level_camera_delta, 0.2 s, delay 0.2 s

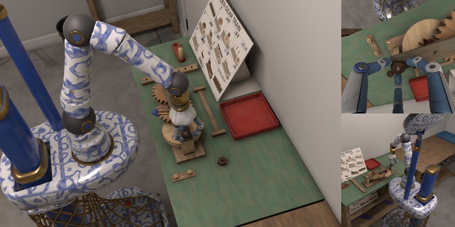R -93 1123 873, 1 100 0, 57 0 82, 42, tips 0 -29 147, 25 14 146, -25 15 146. Base. Camera 2092, -10 75 65, 99 13 0

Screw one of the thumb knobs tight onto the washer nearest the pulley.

R500500500500423500479t500509500i490495500m510494500 B500500500
